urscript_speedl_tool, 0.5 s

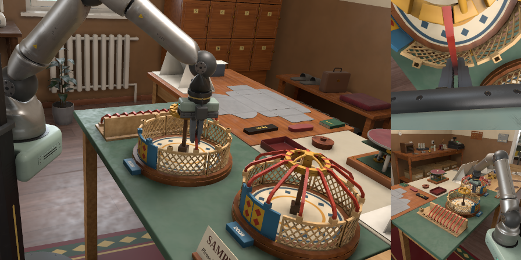R 46 471 1040, 1 100 0, 97 -1 25, 6. Base. Camera 596, 4 39 92, 100 -10 0

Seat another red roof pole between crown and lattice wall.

speedl(in_tool([0.000, 0.000, 0.001, 0.00, 0.00, 0.00]), a=5)
rq_move(204)
set_base([0.000, 0.000, 0.000])
